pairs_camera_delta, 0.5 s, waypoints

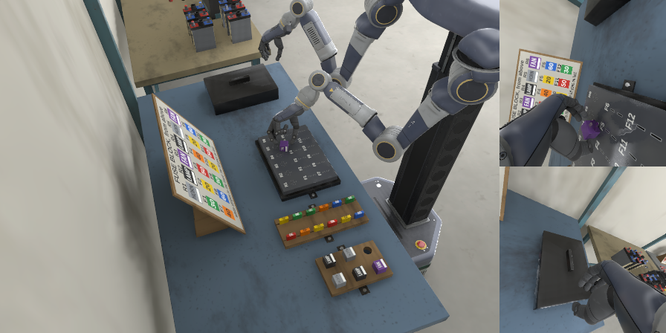R 88 -437 1482, 8 67 74, -95 -17 26, 30, tips 15 25 124, 21 69 125, 4 69 125, -12 70 122, -28 72 109. L 120 -91 1299, 0 95 31, 99 5 -16, 41, tips 15 -19 124, 23 -75 125, 6 -75 125, -10 -40 66, -21 -39 60. Base. Camera 993, -8 -66 -75

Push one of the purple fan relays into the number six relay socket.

R: position x=+0 y=+0 z=+0 grip=+1 thumb thumb_x=+0 thumb_y=+0 thumb_z=+0 index index_x=+0 index_y=+0 index_z=+0 middle middle_x=+0 middle_y=+0 middle_z=+0 little little_x=+0 little_y=+0 little_z=+0 | L: position x=-1 y=-3 z=-9 rotation rx=+32.8 ry=+1.6 rz=-5.4 thumb thumb_x=-1 thumb_y=+0 thumb_z=+0 index index_x=+0 index_y=+0 index_z=+0 middle middle_x=+0 middle_y=+0 middle_z=+0 ring ring_x=+0 ring_y=+0 ring_z=+0 little little_x=+0 little_y=+0 little_z=+0 | base forward=+0 left=+0 turn_left=+0.0
